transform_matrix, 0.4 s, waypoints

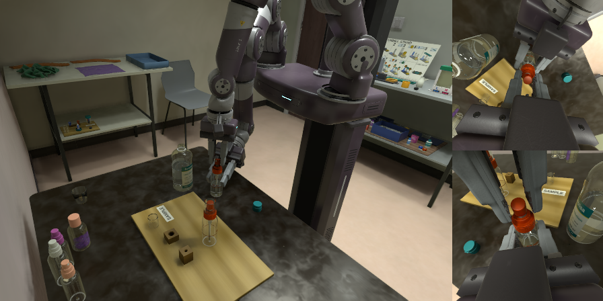R 388 98 55, 68 59 -43, 66 -75 1, 36. L 387 97 126, 2 0 -100, -81 59 -1, 22. Base. Camera 673 730 537, -39 -79 -48, -91 42 4
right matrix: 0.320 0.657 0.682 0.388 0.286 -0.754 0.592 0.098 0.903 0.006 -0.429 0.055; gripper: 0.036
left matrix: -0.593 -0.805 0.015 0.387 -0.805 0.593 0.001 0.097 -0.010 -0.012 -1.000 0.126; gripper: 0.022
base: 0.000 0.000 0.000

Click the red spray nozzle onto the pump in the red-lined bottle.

right matrix: 0.321 0.657 0.682 0.388 0.289 -0.753 0.591 0.098 0.902 0.007 -0.432 0.054; gripper: 0.028
left matrix: -0.593 -0.805 0.013 0.388 -0.805 0.593 0.002 0.098 -0.009 -0.010 -1.000 0.142
